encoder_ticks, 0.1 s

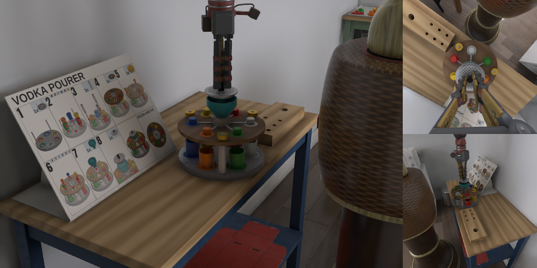R joints -3 17 24 119 -2 20 -23, 453 22 1050, -1 -1 -100, -47 88 0, 14. Torso joints 416. Camera 37 1176 1448, 35 -84 -41, -93 -38 -1
2012,2239,2320,3406,2031,2280,1781,14,416

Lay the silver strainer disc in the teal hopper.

2012,2243,2322,3404,2031,2277,1780,10,416
